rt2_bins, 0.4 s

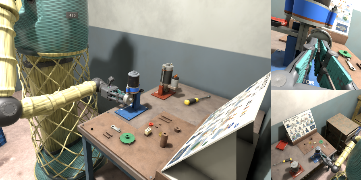R 473 94 61, 100 0 -1, 0 -100 0, 7. Base. Camera 1003 -466 490, -57 69 -43, 75 66 6

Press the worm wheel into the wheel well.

0 114 128 128 128 128 128 254 128 128 128
